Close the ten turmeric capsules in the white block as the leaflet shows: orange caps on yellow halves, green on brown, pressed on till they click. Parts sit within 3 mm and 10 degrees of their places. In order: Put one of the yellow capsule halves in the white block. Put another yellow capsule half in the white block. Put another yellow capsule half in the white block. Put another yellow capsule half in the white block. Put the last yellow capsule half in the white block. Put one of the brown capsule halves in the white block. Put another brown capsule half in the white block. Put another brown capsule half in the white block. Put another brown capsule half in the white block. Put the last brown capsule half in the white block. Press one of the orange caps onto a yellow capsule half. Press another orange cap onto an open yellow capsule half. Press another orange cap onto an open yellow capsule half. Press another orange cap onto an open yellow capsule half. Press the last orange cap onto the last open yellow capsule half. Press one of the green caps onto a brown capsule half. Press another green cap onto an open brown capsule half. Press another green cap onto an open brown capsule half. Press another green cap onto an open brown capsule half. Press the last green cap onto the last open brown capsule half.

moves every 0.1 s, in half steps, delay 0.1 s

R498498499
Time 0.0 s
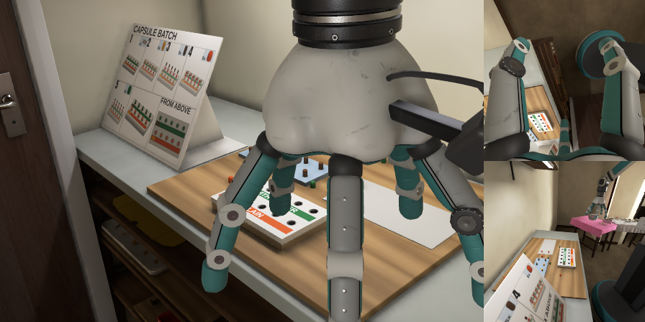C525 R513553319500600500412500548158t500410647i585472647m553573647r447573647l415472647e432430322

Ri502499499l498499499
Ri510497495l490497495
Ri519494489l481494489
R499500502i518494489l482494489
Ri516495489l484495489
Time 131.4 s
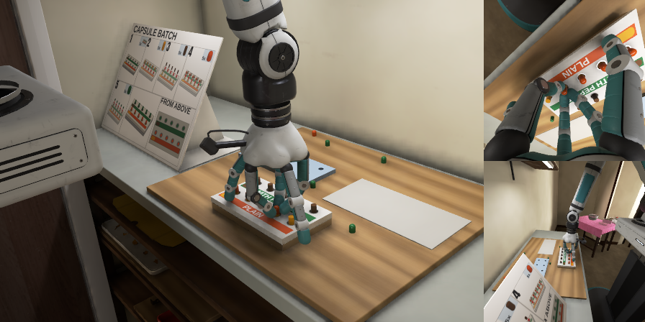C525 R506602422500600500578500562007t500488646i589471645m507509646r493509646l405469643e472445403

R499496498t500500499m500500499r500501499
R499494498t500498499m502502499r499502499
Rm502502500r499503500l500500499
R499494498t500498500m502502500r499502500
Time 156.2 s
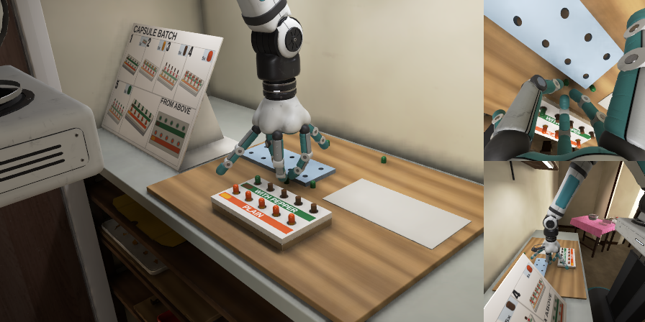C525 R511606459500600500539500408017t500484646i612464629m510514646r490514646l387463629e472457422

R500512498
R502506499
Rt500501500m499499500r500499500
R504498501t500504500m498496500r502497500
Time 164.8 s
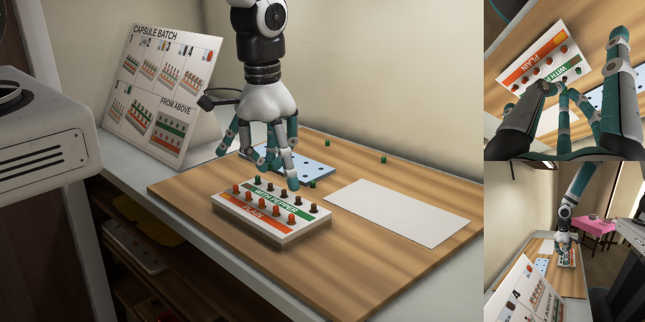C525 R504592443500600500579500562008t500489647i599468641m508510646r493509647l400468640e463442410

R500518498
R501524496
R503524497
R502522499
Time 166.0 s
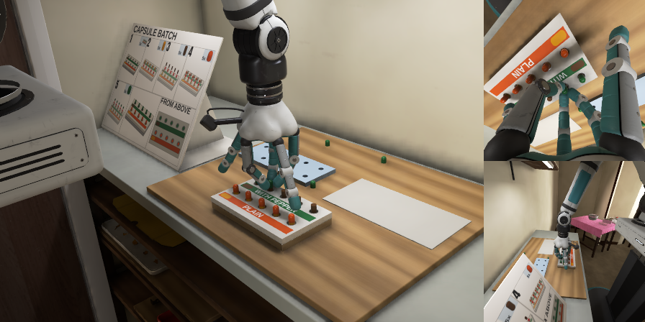C525 R504601443500600500579500561008t500489647i599468641m508510646r493509647l400468640e468447413

R501506496t500523484i503499498m488483487r513482485
R499506496t500525482i502500498m486482485r513481484l499500499
R499508498i502500499l503501502
R499510498r513483485l505501503
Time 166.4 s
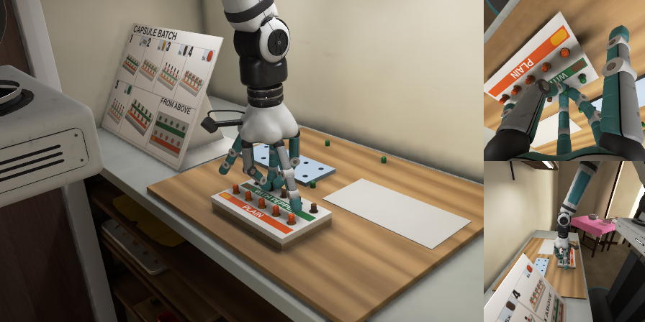C525 R504602443500600500579500561006t500490646i599468640m509509646r493507646l400468640e469448414

R499512498i497501502
R499514498i499500500m485482485r514484486
R499516498l502501501
Rt500524482i499500501l502501501
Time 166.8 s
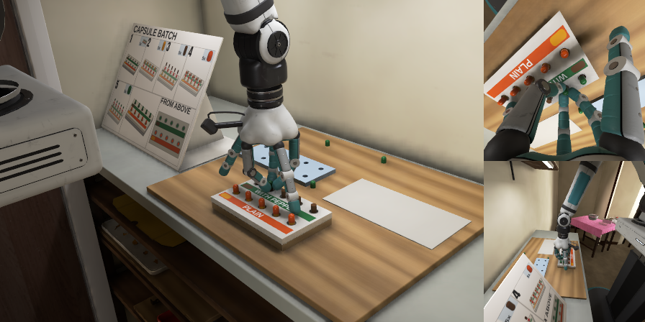C525 R504602443500600500579500561005t500490646i598468641m509509646r493507645l404469642e469448414

Ri495501503m485482485l502501501
Ri496501502r513483486l502501501
Ri501500499l502501501
hold
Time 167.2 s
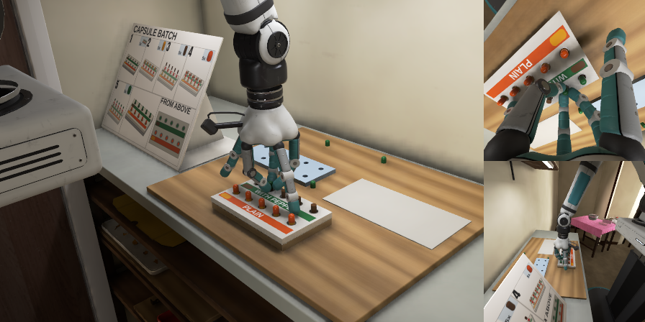C525 R504602443500600501579499561005t500490646i592470645m508509646r493507645l407470644e469448414

Rl502501501
Rt500519488i504499497m488486490r511487490
R499506498t500507496i501500500m496495497r504495497l500499500
R499500498t500499500i499500501m500501500r500500499l499500499
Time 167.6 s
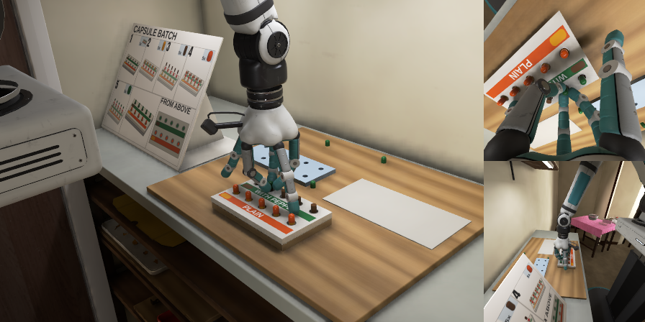C525 R504602443500600501579499561006t500490646i594470644m508509646r493507646l409471644e469448414

R499496498r500500499
R499494496t500500499m500500499r500500499l499500500
Rt500500499m500500499r500500499
R499496498t500497500i505498497m501502500r498503500l495498497
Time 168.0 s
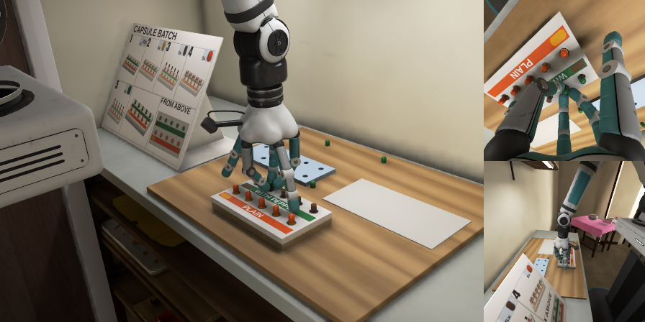C525 R504602443500600500579500561010t500488646i592470645m509510646r492509646l408470644e469448414

R500494498t500496500i506498496m502504500r497504500
R500492498t500498500m501502500r499502500
R499486498t500499500i507498495m500501500r500501501l492497495
R499478498i511496492r501501501l489496493
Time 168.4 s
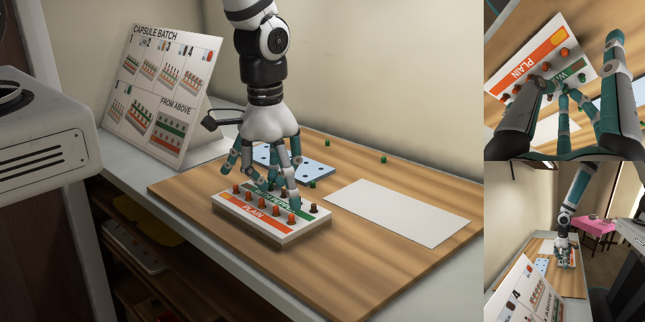C525 R504600443500600500579500561016t500484646i595469643m511513646r490512645l403469641e468447413

R499472498i511497492r500501501l488496491
R500472498i514496489l491497493
R502482499l494498495
R508494502500502500500t500499500
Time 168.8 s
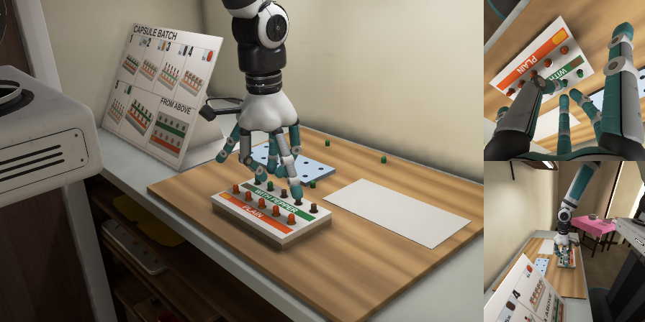C525 R504595443500600500579500561016t500484646i606466636m510513646r490513646l390464632e465444411

R530500512500508500500l498500498
R554504524500516500500i503499497l499500499
R567506529500522500500
R569506530500522500500l497499497
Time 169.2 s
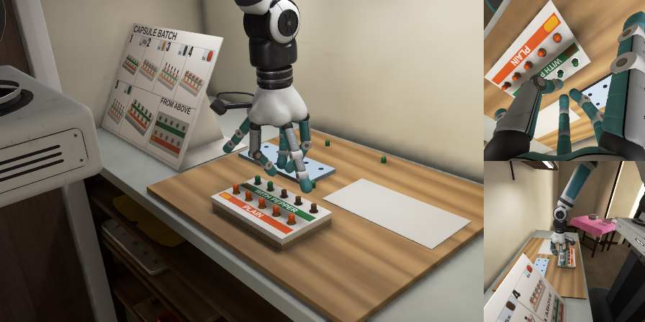C525 R511595446500600500583500556017t500483646i611464631m510513646r490513646l389464631e468446412

R560504525500518500500i503499497
R543502519500514500500
R524500510500508498500l498499498
R512500503
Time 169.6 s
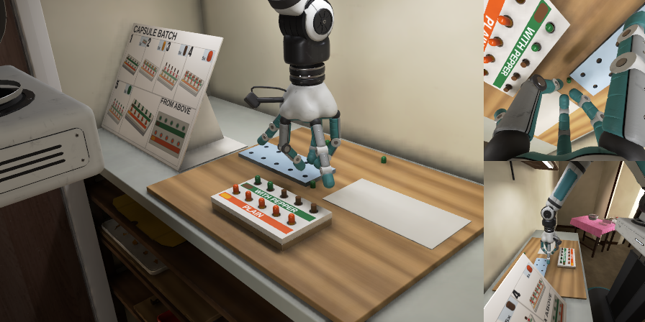C525 R524597453499600499590501543017t500483646i612464630m510513646r490513646l388464630e475453415

hold
hold
hold
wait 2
R500512498502502500500l501500500
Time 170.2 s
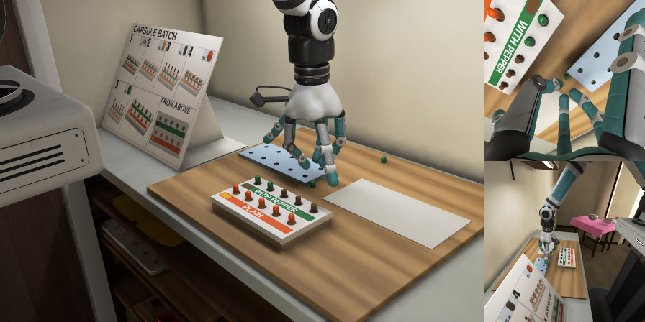C525 R525597453500600500590500543017t500483646i612464630m510513646r490513646l387463629e475454415

R503524497
R503530495
R503530495
R501528496l498500498
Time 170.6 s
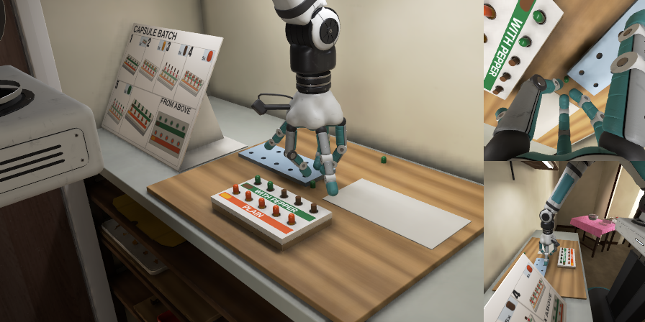C525 R526602453500600500591500542017t500483646i612464630m510513646r490513646l391464633e478458417

R499526498
R499518498l498500498
R499512498l495498495
R498504500
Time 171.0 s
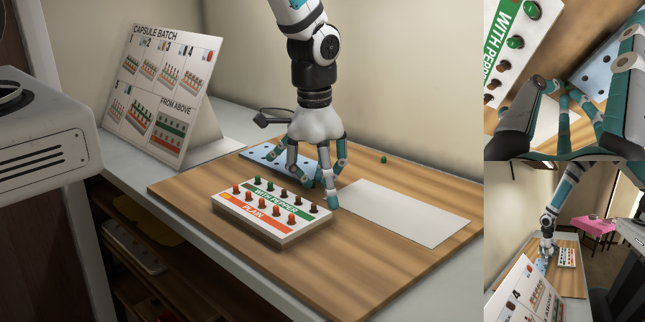C525 R526607453500600500591500542017t500483646i612464630m510513646r490513646l393465635e480461418

R498500501t500501500i501499499m499500500r501499500
R498498501t500504500m497497500r503496500
R496498501
Rt500504500m497497500r503497500
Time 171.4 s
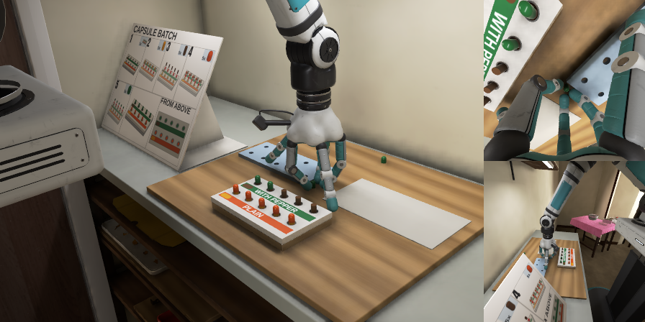C525 R525608453500600500591500542013t500485646i612463630m509512646r492511647l391464633e479461418

Rt500501499m499500499r501499499
Rt500503498i498501502m498497498r502498498l498500499
Ri495502504l501501501
Rt500503499i494502505r502498499l503501502
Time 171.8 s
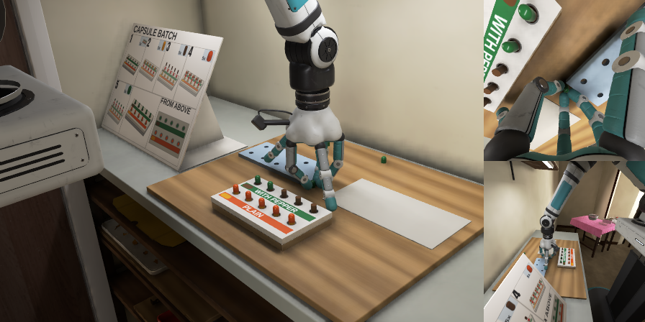C525 R525608454500600500591500542009t500487646i612463629m508511646r493509646l391464633e479461418

Ri494502505l504501503
Ri494502505l505502504
R501498496i494502505l506502505
R503496495m498496498
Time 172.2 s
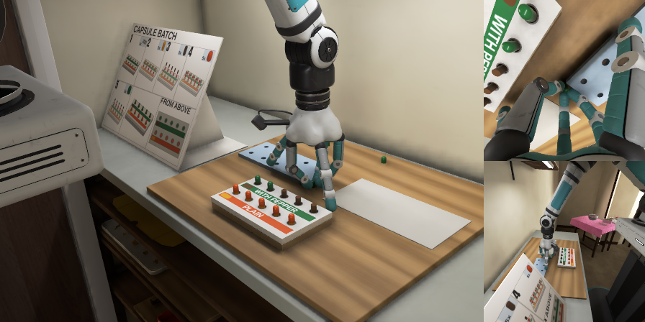C525 R525608454500600500591500542008t500488646i605466636m508511646r494508646l395466635e479461418

R507496489l503501502
R509498488i500500499l499500499
R509500490
R504500493i501500499m498498499l500500499
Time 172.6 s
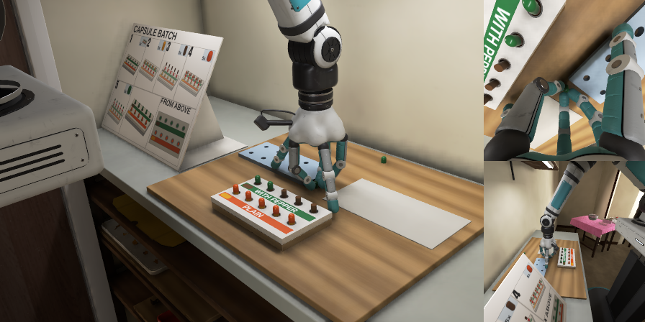C525 R526608452500600500591500542008t500487646i601467639m508511646r494508646l399468639e480461417

R501500496t500501500i500500501m499499500r500499500l501500501
Rt500499500i500500501m501500500r500501500
Rm501500500r500501500l501500501
Rt500499500m501501500r499501500
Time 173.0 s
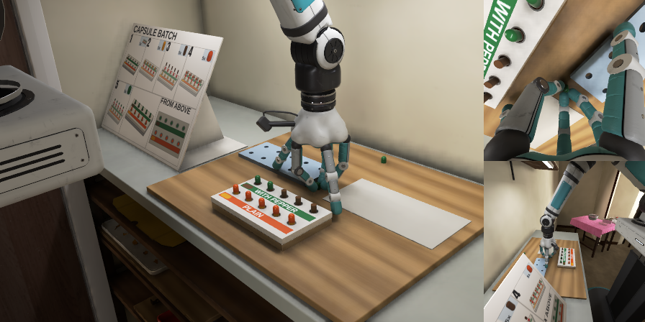C525 R527608451500600500591500542009t500487646i602467638m508511647r494508646l398467638e480461417

Rt500499500r499502500
Rt500497500m502503500r498503500
hold
Ri503499497r497504501l496499497
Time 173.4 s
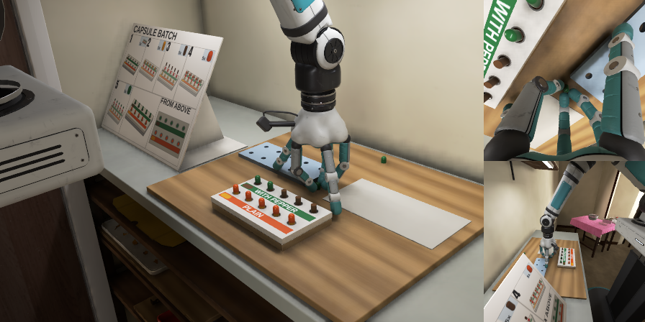C525 R527608451500600500591500542012t500485646i602467639m509512647r493509646l400468639e480461417

Rt500499500i504499496m500501500l492497494
Rt500499500r498503501l491497492
Ri505498496
Ri505498496
